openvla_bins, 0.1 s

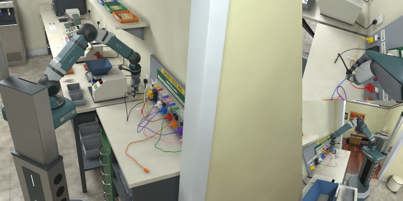R -111 -42 2017, -11 99 -6, 24 9 97, 2, tips 16 35 124, 16 59 126, 7 45 62. Base. Camera 2007, 0 -87 -50

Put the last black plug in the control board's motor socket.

137 126 124 130 115 112 0 128 128 128 128 128 128 128 128 128 128 128 128
